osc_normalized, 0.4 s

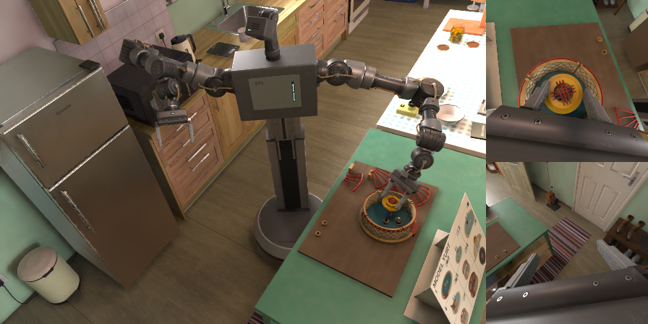R 444 -386 537, 76 14 -64, 35 -91 21, 110. L 465 439 172, 34 -51 -79, -82 -58 2, 64. Base. Camera 1461 110 1437, -69 -17 -70, -9 98 -15

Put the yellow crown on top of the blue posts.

[0.000, 0.000, 0.000, 0.000, 0.000, 0.000, -1.00, -0.032, -0.012, -0.001, 0.067, -0.013, -0.014, 0.02, 0.000, 0.000, 0.000]
